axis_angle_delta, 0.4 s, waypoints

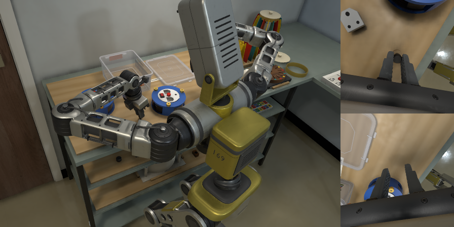R 370 -310 985, 0 0 -100, -89 -45 0, 30. L 372 52 875, 2 -26 -97, -100 -5 0, 16. Base. Camera -357 618 1705, 52 -54 -66, -67 -74 7

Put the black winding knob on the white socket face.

left position: -0.3 -6.2 6.0; rotation: 0.00 0.30 0.95 1.5; gripper: 0.0
base: 0.0 0.0 0.0
